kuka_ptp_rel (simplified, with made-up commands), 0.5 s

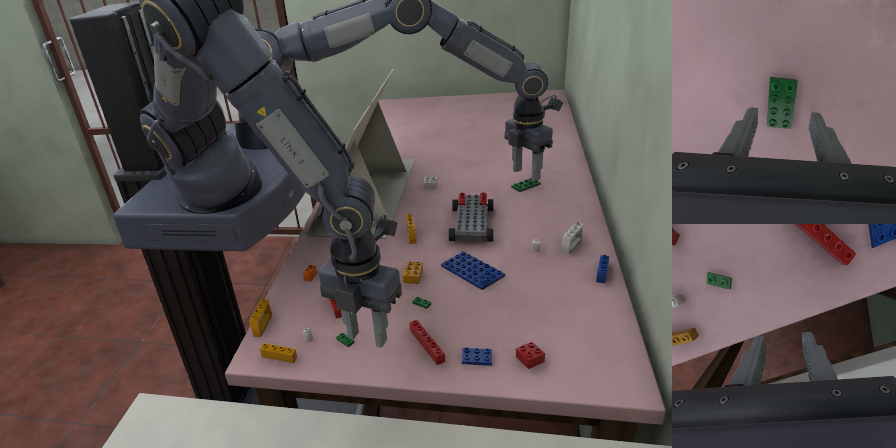R joints 33 38 3 110 -44 28 -66, 383 -379 836, 0 0 -100, 96 -27 0, 38. L joints 5 77 -16 46 -6 55 33, 644 283 785, 0 0 -100, 63 -78 0, 54. Torso joints 575. Base. Camera 571 -1009 1417, -27 82 -50, 96 24 -14

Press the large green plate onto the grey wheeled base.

L: PTP_REL {A1 0.75, A2 0.84, A3 0.42, A4 -1.01, A5 0.14, A6 0.26, A7 -0.99}
